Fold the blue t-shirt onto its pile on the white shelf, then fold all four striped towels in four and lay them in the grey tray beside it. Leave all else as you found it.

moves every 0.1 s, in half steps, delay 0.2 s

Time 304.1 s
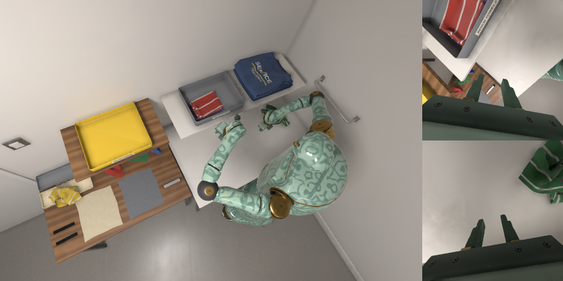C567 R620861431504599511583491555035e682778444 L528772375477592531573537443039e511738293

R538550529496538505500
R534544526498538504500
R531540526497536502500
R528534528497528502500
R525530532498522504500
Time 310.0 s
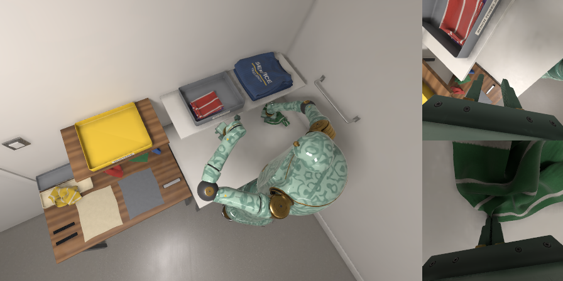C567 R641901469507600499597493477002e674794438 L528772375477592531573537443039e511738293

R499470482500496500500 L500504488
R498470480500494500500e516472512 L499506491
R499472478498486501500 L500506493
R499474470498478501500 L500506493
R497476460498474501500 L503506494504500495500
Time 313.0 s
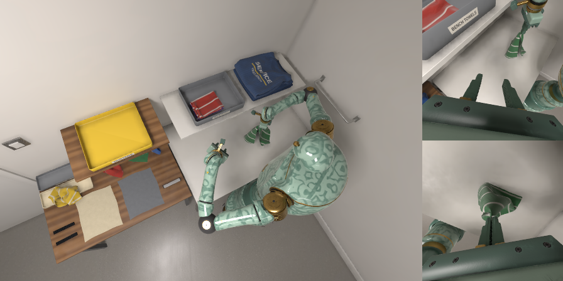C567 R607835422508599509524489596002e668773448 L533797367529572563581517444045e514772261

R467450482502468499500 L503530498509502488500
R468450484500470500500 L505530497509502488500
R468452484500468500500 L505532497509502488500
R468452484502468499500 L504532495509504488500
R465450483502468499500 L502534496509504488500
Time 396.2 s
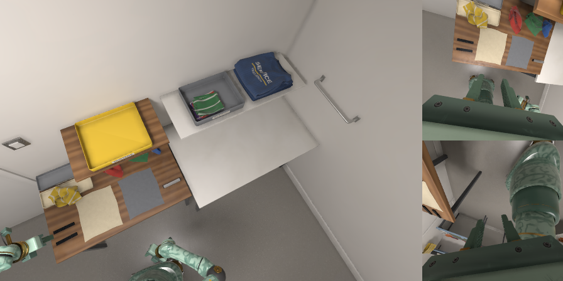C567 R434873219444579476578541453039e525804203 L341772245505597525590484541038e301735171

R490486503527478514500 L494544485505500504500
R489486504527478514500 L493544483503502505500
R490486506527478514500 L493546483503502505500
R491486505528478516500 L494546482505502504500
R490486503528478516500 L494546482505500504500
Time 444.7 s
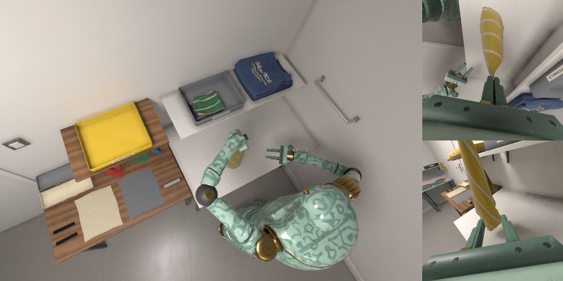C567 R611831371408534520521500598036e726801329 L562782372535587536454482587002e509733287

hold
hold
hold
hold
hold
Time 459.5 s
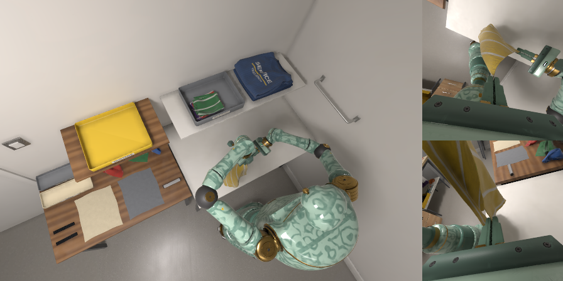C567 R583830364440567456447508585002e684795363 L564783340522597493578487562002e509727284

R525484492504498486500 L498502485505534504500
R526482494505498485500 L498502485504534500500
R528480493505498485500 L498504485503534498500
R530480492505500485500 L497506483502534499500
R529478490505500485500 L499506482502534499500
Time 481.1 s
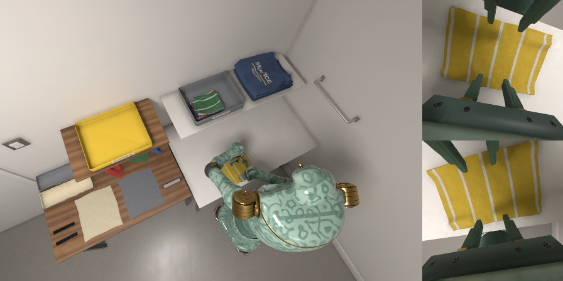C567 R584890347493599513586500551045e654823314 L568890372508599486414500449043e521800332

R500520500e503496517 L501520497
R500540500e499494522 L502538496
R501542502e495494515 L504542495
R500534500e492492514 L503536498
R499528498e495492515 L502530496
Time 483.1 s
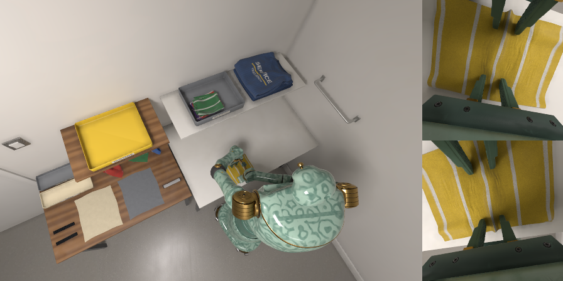C567 R583902347492599514586500550030e652820321 L570902371508599486413500450030e530806331

hold
hold
R502502499500500500493 L499504498500500500493
hold
hold
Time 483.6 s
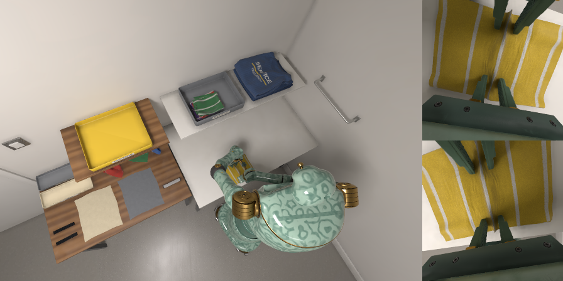C567 R583902347492599514586500550017e652821321 L570902371508599487413500450018e529806331

R501502502500500500494 L499502498500498500494
hold
hold
R503504501500500500496 L499504498500500500496
hold
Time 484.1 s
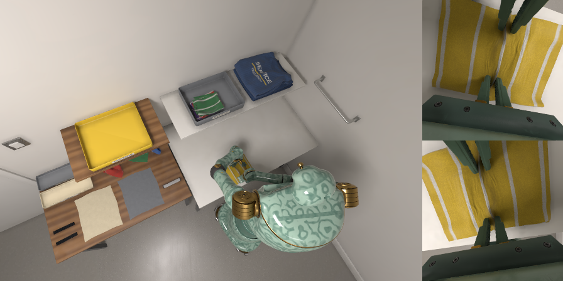C567 R583902347492599514586500550012e652821321 L570902371508599487414500449012e529806331

hold
R500502500499500498497 L499502498498500501497
hold
R500502500500500500500
R502502499
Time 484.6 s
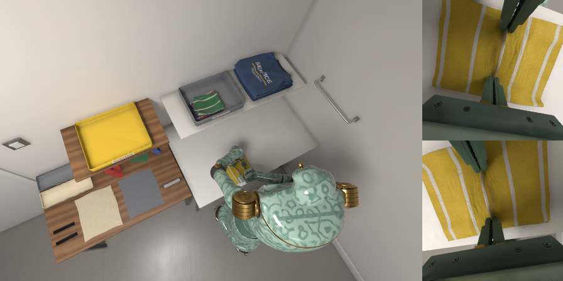C567 R583902347492599513586500550003e652821321 L570902371508599486414500449002e529806331

L499504498500500500497
R502502499500500500504
hold
L499502498500500500504
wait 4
R500498500 L499498498
R501490502 L499490498
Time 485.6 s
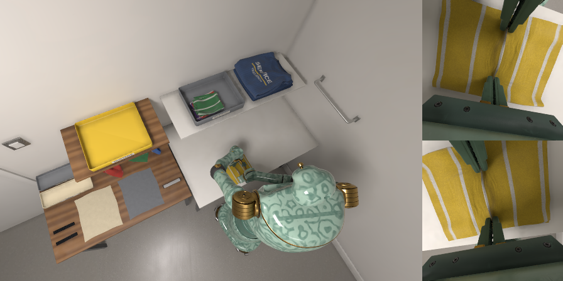C567 R583902347492599513586500550004e652821321 L570902371508599487414500450002e529806331

R503484501 L499484498
R502480499 L500480500
R502478499 L500478500
R500476500 L500474500
R499474498 L502474499
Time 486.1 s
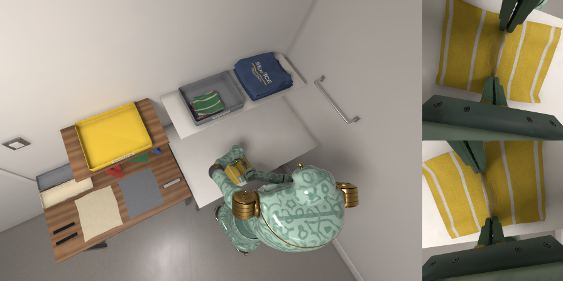C567 R584898347492599513586500550004e654821321 L569899371508599487414500449002e527805331

R499472498 L499472498
R500468500 L499468498
R502466499 L500464500
R502462499 L502462499
R500460500e505498504 L501460497
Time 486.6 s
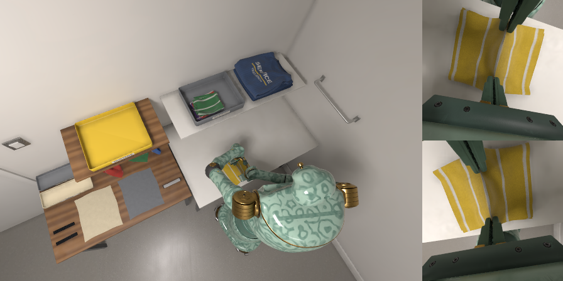C567 R583891347492599513586500551004e656822320 L569891371508599487414500449002e522801331

R500456500 L499454498
R500454500 L500454500
R500450500 L500450500
R500448500 L502448499
R500446500 L499446498
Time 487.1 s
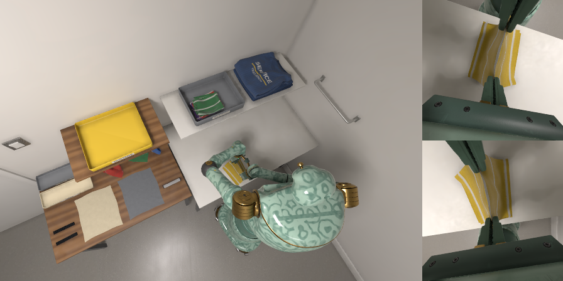C567 R584879347492599513586500550004e658822320 L569879371508599487414500449002e516796332

R500448500 L499448498e482470513
R500466500 L500466500
hold
hold
hold
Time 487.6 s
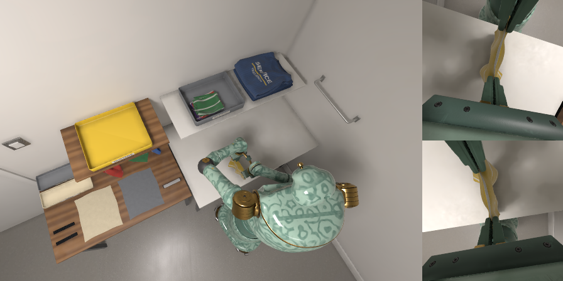C567 R583867347492599513586500551004e656822319 L570867371508599487414500449002e511790335

hold
hold
hold
hold
hold
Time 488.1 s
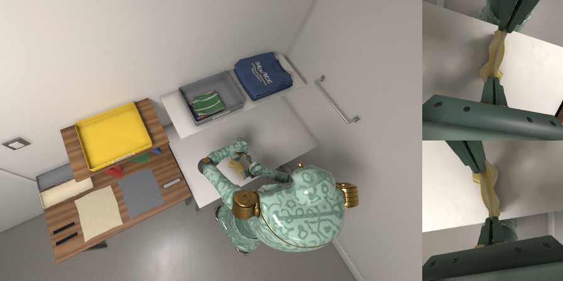C567 R583867347492599513586500550004e656822319 L570867371508599487414500449002e511790335

hold
hold
hold
hold
hold
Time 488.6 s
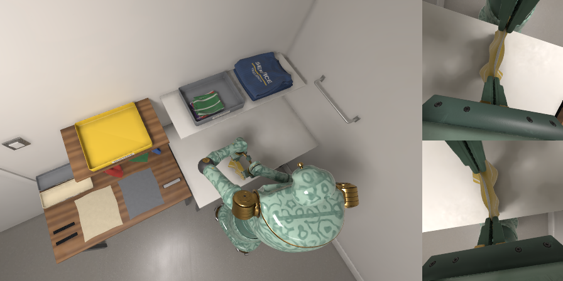C567 R583867347492599513586500550004e656822319 L570867371508599487414500449002e511790335

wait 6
R515478517503490498500 L505478509502490499500
R527456535505478497500e522492529 L508456518503480498500
R534448543504474495500 L510446522504474495500
R534448543504474495500 L510448522504474495500
R531448542506474494500 L512448521504474495500
R530446540506474494500 L512446521505474497500
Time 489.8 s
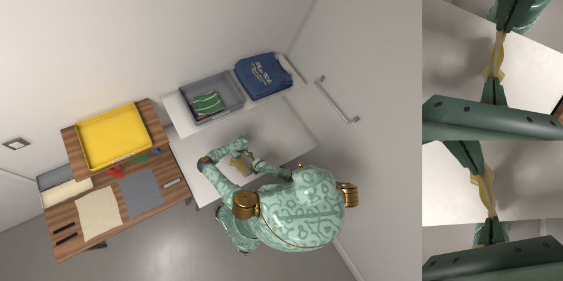C567 R588860353492599515579497561004e660821324 L571860374511599490421503439002e509786336

R528446539504474495500 L512446521505474497500
R527446538504474495500 L511446519502474496500
R527444538504474495500 L510444517504474495500
R526444536505474497500e523468551 L510442517505474497500
R525444534507474496500e537450571 L511442515505474497500
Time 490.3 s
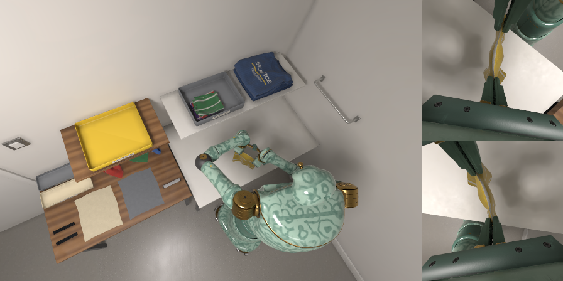C567 R596845364492598517562492578004e664818332 L574846380517599498438508422002e507780338

R524442533506474494500e539438579 L512442516504474495500
R520442530504474495500e536432574 L511442515504476495500
R519442528502476496500e532434562 L510442513505476497500
R519440528503480498500e529434553 L512440512505478497500
R518440527506482499500e525440543 L512440509504484500500
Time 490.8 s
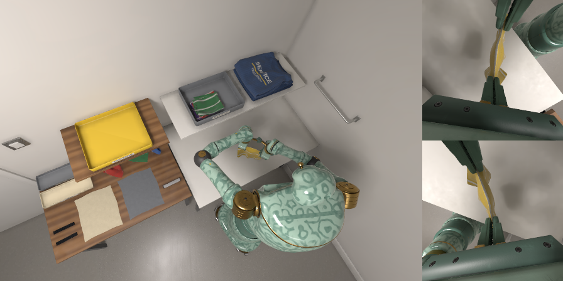C567 R602830374491598520541485590004e672804349 L577830384520598507459514410002e506772340

R516438528506484499500e519448533 L512438509504486500500
R516438528506484499500e513456527 L512438509506484499500
R515436526506484499500e513458522 L511438510507484500500
R515436526506486499500e517448525 L511438510506486499500
R515434526506486499500e520438526 L512436509506486499500
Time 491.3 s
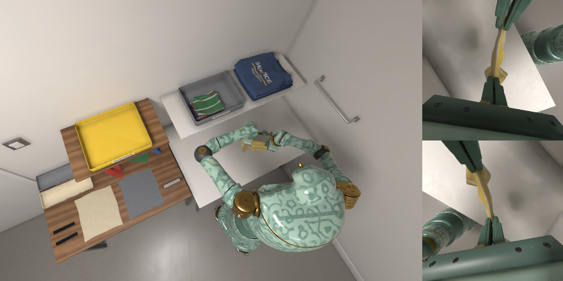C567 R607813381489597523524480595004e679789360 L580813388519597515476520405002e506763343

R514436524506484499500 L511436507506486499500
R511432523506484499500 L510432508507484500500
R510434522506486499500 L508434509507484500500
R510432522507486500500 L510432508506486499500
R512432521507484500500 L510432508506486499500
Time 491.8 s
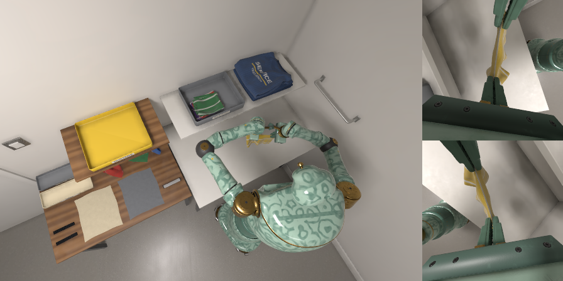C567 R611796388486595527510474596003e683775366 L583796390517596524489526404002e508751345

R511430519506484499500 L510430508506484499500
R508428518506486499500 L508428507507484500500
R507430517506486499500 L508430507507486500500
R506434515506486499500 L507436508506486499500
R502458508504490500500 L505460504
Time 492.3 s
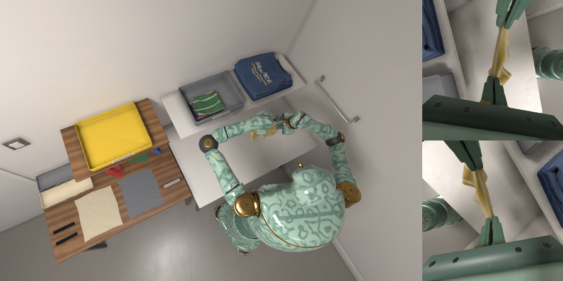C567 R613777394483594530497469595003e685762369 L586777393514594532503532405002e512738346

hold
L499498498
R500500500
hold
hold
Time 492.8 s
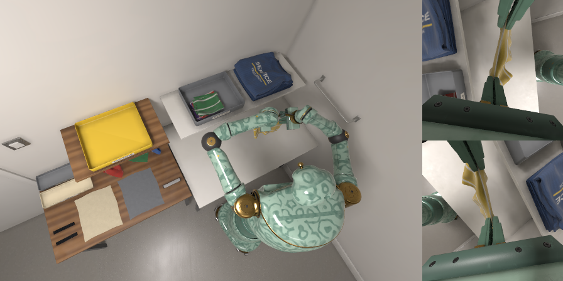C567 R614768396481593532490466594003e685755369 L587768394513593535509534406002e514731346

B502502504
L500500500 B506505511
B510510521
B514515530
B517518537
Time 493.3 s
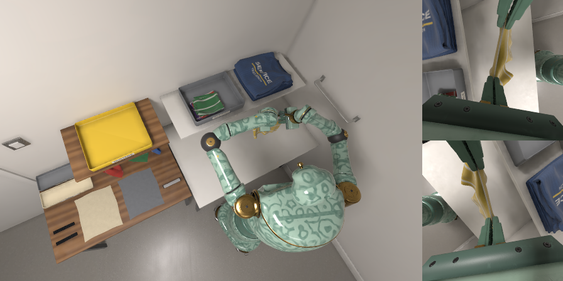C567 R612768397480593532489466593003e683756371 L585768394512593535510534407002e512731346

B520521542
B522523547
B523524549
B523524549
B522523546
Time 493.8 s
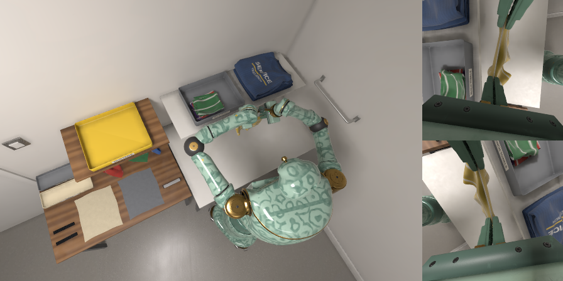C567 R584768404476593528476466591003e657756388 L557768397507593537524534409002e492731339

B521521543
B518518537
B514515530
B510511521
B506506512
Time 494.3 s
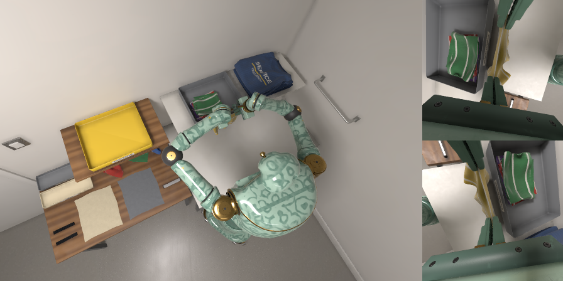C567 R549768407472593524461466586003e625755404 L524768396501593537539534414002e470731327

hold
hold
hold
hold
hold
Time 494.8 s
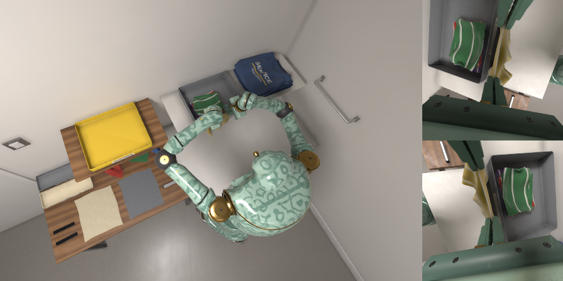C567 R541768407471593523458466584003e616755407 L516768394499593537542534416002e465731324

hold
hold
hold
hold
hold
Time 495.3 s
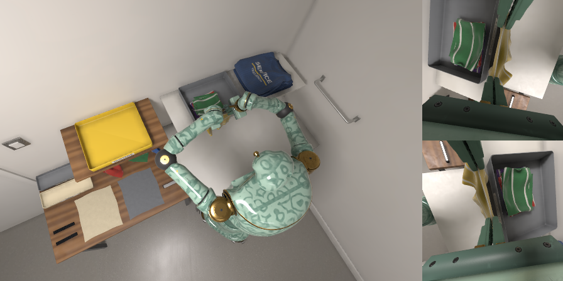C567 R541768407471593523458466584003e616756407 L516768394499593537542534416002e465731324

hold
hold
hold
hold
hold
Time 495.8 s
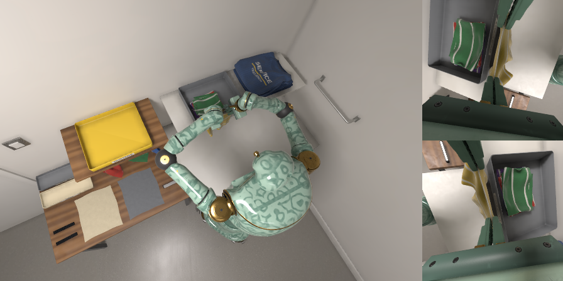C567 R541768407471593523458466584003e616756407 L516768394499593537542534416002e465731324

hold
hold
hold
hold
hold
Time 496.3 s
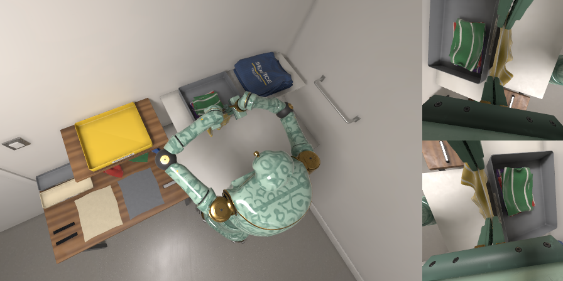C567 R541768407471593523458466584003e616756407 L516768394499593537542534416002e465731324

hold
hold
hold
hold
hold
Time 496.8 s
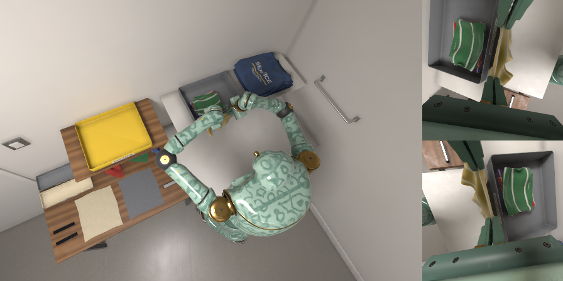C567 R541768407471593523458466584003e616756407 L516768394499593537542534416002e465731324

hold
hold
hold
hold
hold
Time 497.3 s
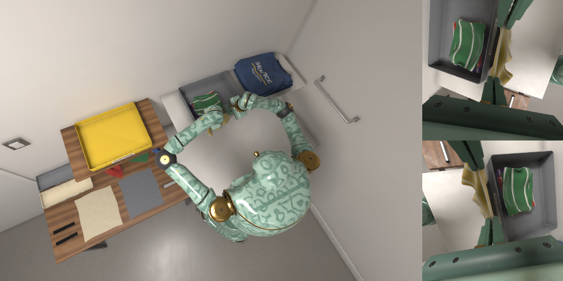C567 R541768407471593523458466584003e616756407 L516768394499593537542534416002e465731324

R502500515 L502500515
R501500530 L501500530
R502502538 L501502537500498500500
R501502537e505500501 L501502537
R499502533e505498501 L500502532
R496502533502498499500 L498502532
